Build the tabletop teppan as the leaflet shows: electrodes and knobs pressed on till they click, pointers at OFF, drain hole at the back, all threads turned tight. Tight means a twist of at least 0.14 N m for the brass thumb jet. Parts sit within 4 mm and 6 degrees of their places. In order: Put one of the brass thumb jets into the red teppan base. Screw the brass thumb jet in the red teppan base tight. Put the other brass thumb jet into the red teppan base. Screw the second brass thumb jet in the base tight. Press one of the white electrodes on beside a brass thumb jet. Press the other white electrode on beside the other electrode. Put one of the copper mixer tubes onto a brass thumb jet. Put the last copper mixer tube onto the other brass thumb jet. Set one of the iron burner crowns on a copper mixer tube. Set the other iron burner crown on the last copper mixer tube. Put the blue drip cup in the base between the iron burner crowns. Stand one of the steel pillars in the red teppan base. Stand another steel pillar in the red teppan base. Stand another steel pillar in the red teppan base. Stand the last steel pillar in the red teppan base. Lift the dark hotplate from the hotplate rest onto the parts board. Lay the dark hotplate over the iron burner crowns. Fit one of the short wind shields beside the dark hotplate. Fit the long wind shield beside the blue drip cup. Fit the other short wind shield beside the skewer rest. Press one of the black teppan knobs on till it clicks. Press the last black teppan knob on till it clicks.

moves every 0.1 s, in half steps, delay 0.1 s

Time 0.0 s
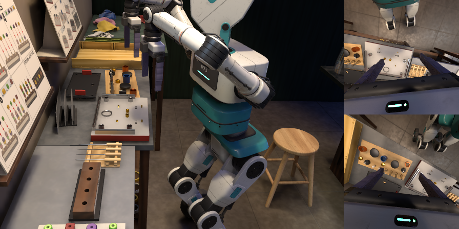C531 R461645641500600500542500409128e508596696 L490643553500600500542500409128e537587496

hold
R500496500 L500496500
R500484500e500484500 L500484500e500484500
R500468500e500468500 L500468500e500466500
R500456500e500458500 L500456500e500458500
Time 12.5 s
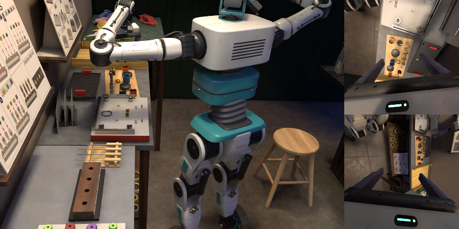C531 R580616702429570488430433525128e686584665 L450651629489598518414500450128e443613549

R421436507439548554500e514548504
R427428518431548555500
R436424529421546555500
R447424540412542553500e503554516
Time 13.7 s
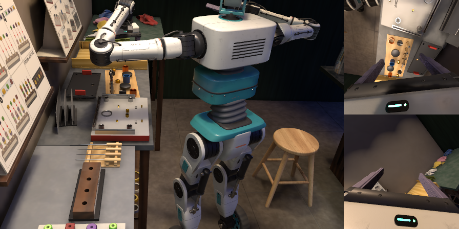C531 R553596734411489543510589545128e682615677 L450651629489598518414500450128e443612549

R477610526386522525500e467530532
R478624508390524519500e467526532
R483622495397528516500e467518532
R491612492402532512500e461510534
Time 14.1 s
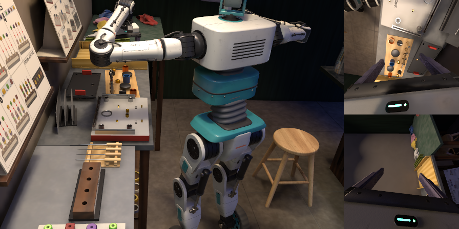C531 R548622736420519557494592462128e675620684 L450651629489598518414500449128e443613549

R500596490408536510500e458512534
R508580488417542508500e458508534
R514566489424544507500e458502531
R517552486430546505500e455498531
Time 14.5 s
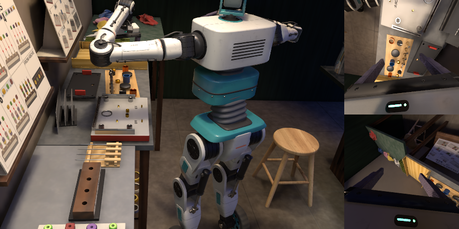C531 R549640733435551556469550419128e666622691 L450651629489598518414500450128e443613549

R521542478436546503500e456498528
R522534470443544499500e462494526
R524528466451540496500e462490523
R525522464457538491500e459492523
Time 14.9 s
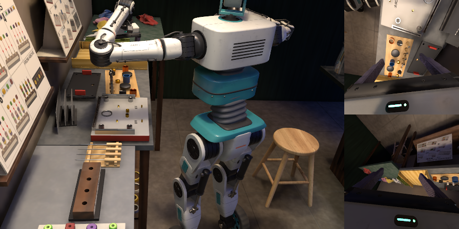C531 R554648727453575547441513420128e657621697 L450651629489598518414500449128e443613549

R527516463463536489500e465490520
R527510463468532489500
R526506466474528490500
R523502471480524491500
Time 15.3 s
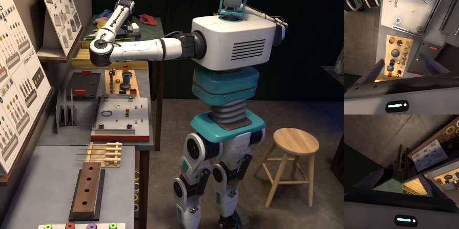C531 R561651718471589536421499438128e650619701 L450651629489598518414500449128e443613549

R521500475484520490500
R518500478487516490500
R515498483491512492500
R511498488493510495500
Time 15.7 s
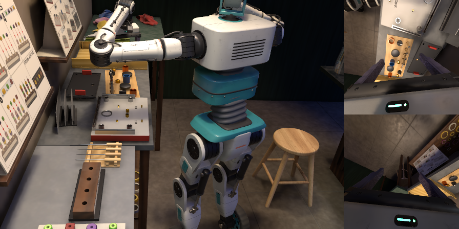C531 R564650714480593531415500447128e646617702 L450651629489598518414500449128e443613549

R508500494495506497500
R503500497499502498500
hold
hold
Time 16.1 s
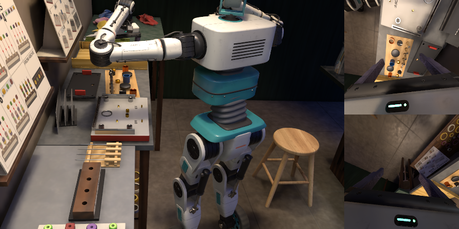C531 R565650713483594530414500450128e645617703 L450651629489598518414500450128e443613549

hold
B506500502
B518500506
B534500510
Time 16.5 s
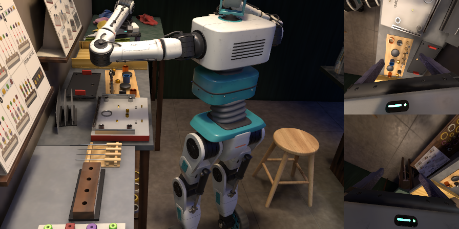C531 R563650715482594530414500449128e642617706 L449650631489598519414500449128e442613550

B546501514
B552501516
B552501516
B547500514
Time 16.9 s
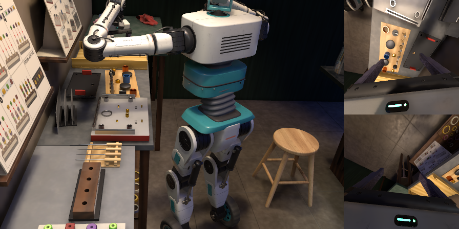C531 R545650734481594529417500445128e625617727 L435651644488598518417500445128e432613563

B536500511
B521500507
hold
B499500505
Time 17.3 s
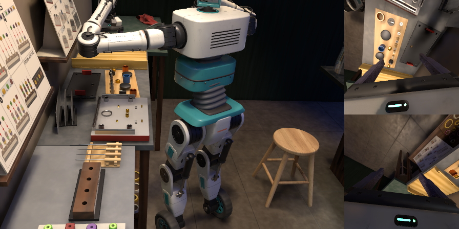C531 R536651743481594528418500443128e616617738 L428651650488598517418500443128e427613569

B498500513
B499500521
R496500501 L497502500 B500500528
B501500535
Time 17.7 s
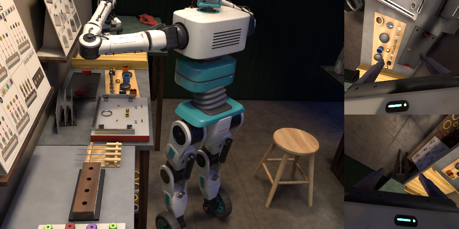C531 R529650740479594527421500438128e609617741 L427651641487598517421500438128e430613561

B501500542
B500500549
R499500498 B500500555
L500500497 B500500560
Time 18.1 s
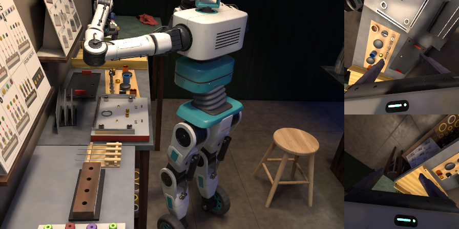C531 R511650735475594523432500427128e590617747 L425651622484598515431500427128e440613542

B500500564
B500500569
R500500500 B500500573
B500500576
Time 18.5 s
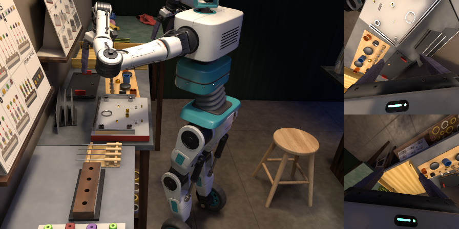C531 R487650722471594518449500414128e562617751 L427651593482598511448500414128e459612519

B500500578
B500500580
L502500499 B500500581
B500500581
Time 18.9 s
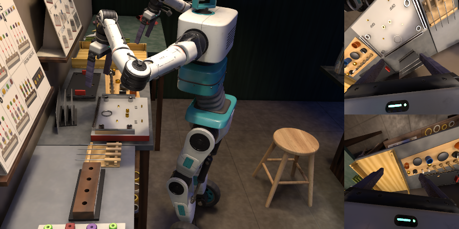C531 R463650701467594510471500404128e528617748 L437651562480598506471500404128e487612498

B500500580
B500500579
B500500577
B500500575
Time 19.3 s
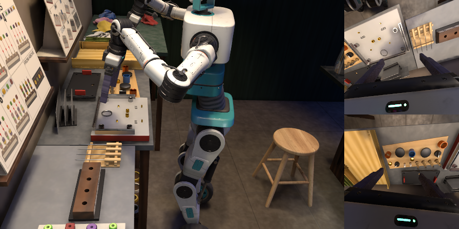C531 R445650676466594502496500400128e497617737 L454651534479598501496500400128e518612484

B500500572
B500500568
B500500563
B500500557
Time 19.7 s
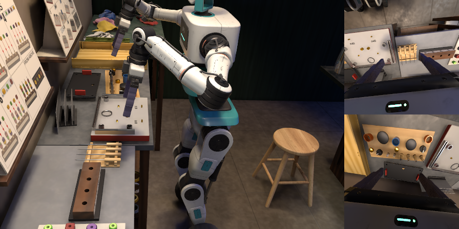C531 R436650650466594494517500401128e473617721 L474651514479598497517500401128e548612479

L498500501 B500500552
B500500546
B500500539
B500500532
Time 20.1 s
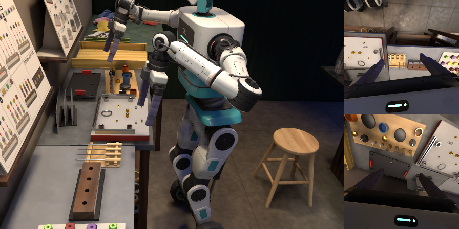C531 R432650632467594489531500405128e459617708 L490651503480598494531500405128e568612479

B500500526
R500500503 B500500518
L498500501 B500500510
hold
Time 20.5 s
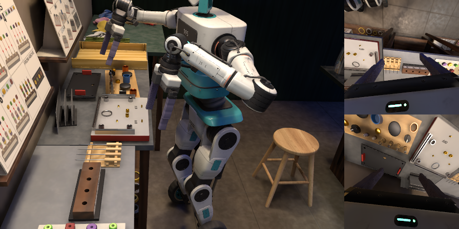C531 R431650625468594487537500407128e454617702 L497651499480598492537500407128e576613480

hold
R505516522502500496460e513492528
R511534545504498492460e528488554
R514546563504498489460
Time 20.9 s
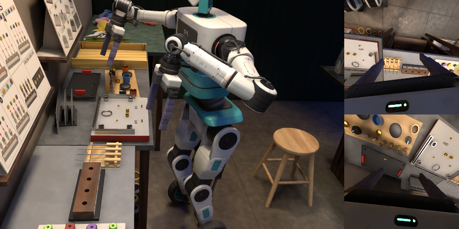C531 R432654630471595489537500407128e457615708 L497651499480598492537500407128e575613480

R516556574504496489500
R517560579506496488460
R519560577507496487460
R517560576507498487466 L502500499
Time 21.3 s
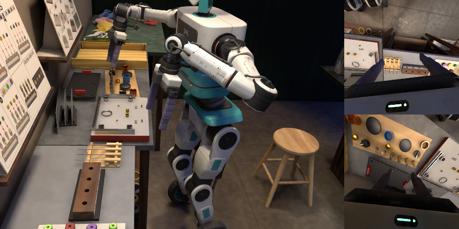C531 R436667647480598492540500408049e469617723 L497651499480598492537500407128e576612480

R517562576506498488500
R516564574506498488500
R514564568506498488500
R510556551504498492500
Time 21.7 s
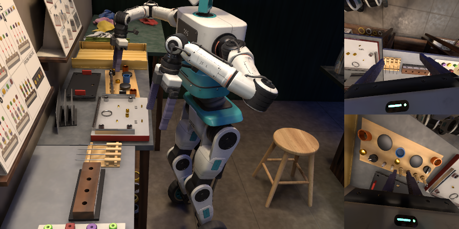C531 R440681663490599495542500409035e481615733 L497651499480598492537500407128e576612480

R505544529502498496500
R503524513
hold
R500500500
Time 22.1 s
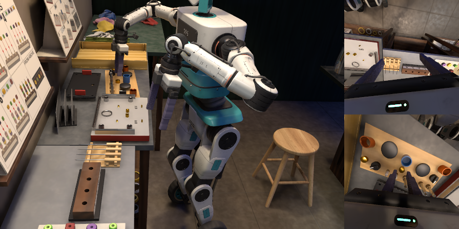C531 R441687668492600496543500410035e483614735 L497651499480598492537500407128e576612480

hold
R499502498
R499516498
R500530497
R497536497500502497500
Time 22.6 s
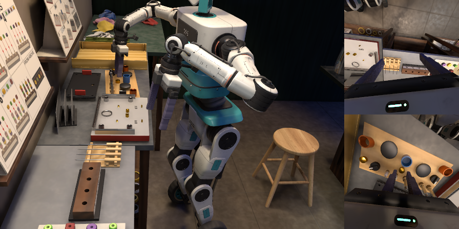C531 R440691667492600496543500410035e483615735 L497651499480598492537500407128e576612480

R497536497
R496532498500500500500
R497528500
R500516500
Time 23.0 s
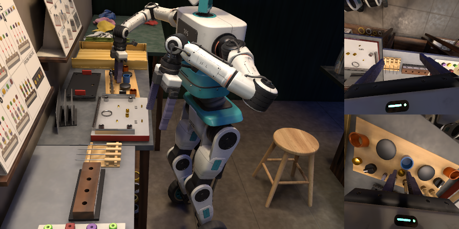C531 R440698667493600496542500409035e481618733 L497651499480598492537500407128e576612480

hold
hold
R500500500500500500465
hold
hold
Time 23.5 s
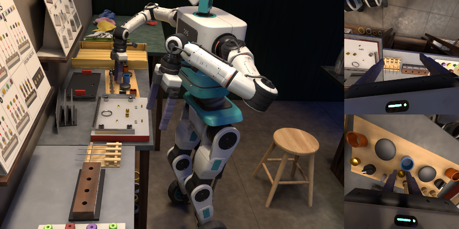C531 R440699667493600496542500409035e481618733 L497651499480598492537500407128e576612480

hold
hold
hold
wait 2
R500486500
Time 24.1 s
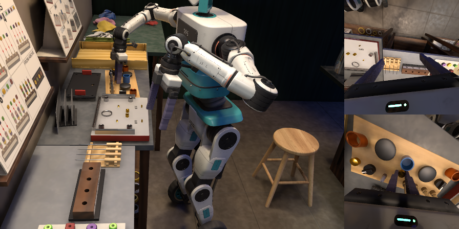C531 R440699667493600496542500409024e481618733 L497651499480598492537500407128e576612480

R502474496500498500500
R507464471500484500500
R516458441500470500500
R524464414500458500500
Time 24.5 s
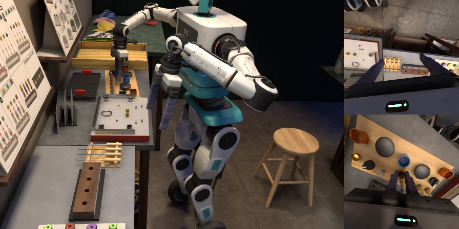C531 R442691660493600495553500415024e478619731 L497651499480598492537500407128e576612480

R526476402500452500500
R527482396500450500500
R529484395500448500500
R530486397498448501500e441520417
